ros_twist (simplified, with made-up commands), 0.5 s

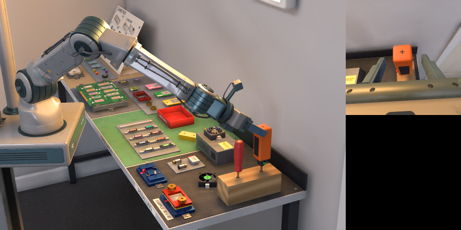R 766 -204 230, 75 33 -58, 40 -92 0, 72. Base. Camera 556 -1690 943, -2 91 -41, 100 1 -3

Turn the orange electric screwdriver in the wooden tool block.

twist: {linear: {x: 0.065, y: 0.030, z: -0.050}, angular: {x: 0.00, y: 0.00, z: 0.00}}
gripper: {position: 0.072}
cmd_vel: {linear: {x: 0.000, y: 0.000}, angular: {z: 0.000}}
